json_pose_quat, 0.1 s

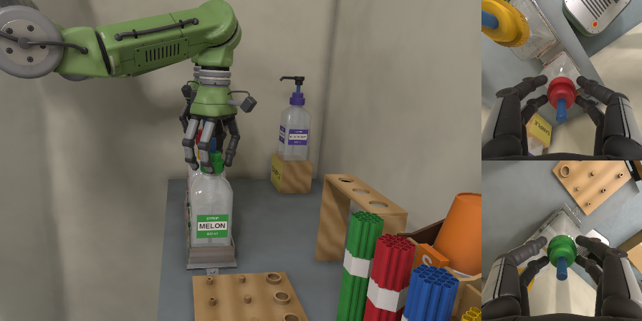R 453 -158 955, 0 0 -100, -81 -58 0, 43, tips 19 -30 146, 18 30 146, -18 30 147, -18 -30 146. L 503 63 955, 0 0 -100, -63 77 0, 44, tips 18 30 146, 18 -30 147, -18 -30 147, -18 30 147. Base. Camera 231 -826 1156, 38 89 -27, 92 -38 5
{"right": {"position": [0.453, -0.158, 0.955], "rotation": [0.002, 0.890, -0.456, -0.002], "gripper": 0.043, "thumb": [0.019, -0.030, 0.146], "index": [0.018, 0.030, 0.146], "middle": [-0.018, 0.030, 0.147], "ring": [-0.018, -0.030, 0.146]}, "left": {"position": [0.503, 0.063, 0.955], "rotation": [0.000, -0.336, 0.942, 0.001], "gripper": 0.044, "thumb": [0.018, 0.030, 0.146], "index": [0.018, -0.030, 0.147], "middle": [-0.018, -0.030, 0.147], "ring": [-0.018, 0.030, 0.147]}, "base": [0.000, 0.000, 0.000]}

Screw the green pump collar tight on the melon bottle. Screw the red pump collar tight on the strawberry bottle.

{"right": {"position": [0.453, -0.159, 0.955], "rotation": [0.002, 0.976, -0.218, -0.002], "gripper": 0.032, "thumb": [0.019, -0.022, 0.146], "index": [0.018, 0.022, 0.146], "middle": [-0.018, 0.021, 0.147], "ring": [-0.018, -0.022, 0.146]}, "left": {"position": [0.503, 0.063, 0.954], "rotation": [0.000, -0.554, 0.833, 0.002], "gripper": 0.032, "thumb": [0.018, 0.023, 0.146], "index": [0.018, -0.021, 0.147], "middle": [-0.018, -0.022, 0.147], "ring": [-0.018, 0.022, 0.147]}}
